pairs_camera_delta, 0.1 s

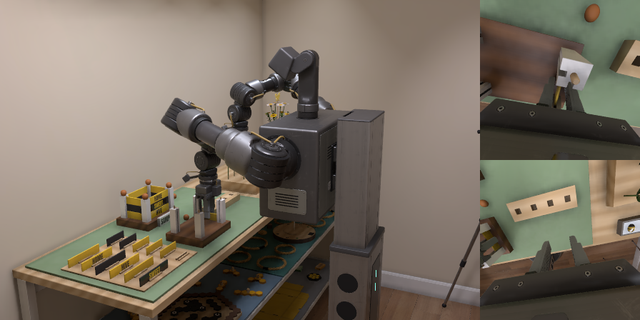R 1 14 2074, 2 97 25, 46 -23 86, 37. L -113 199 1886, 2 97 25, 46 -23 86, 21. Base. Camera 727, -2 -97 -25

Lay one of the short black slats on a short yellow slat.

R: position x=+0 y=+0 z=+0 | L: position x=-1 y=-6 z=-2 rotation rx=+0.0 ry=-0.2 rz=-0.1 | base forward=+0 left=+0 turn_left=+0.0
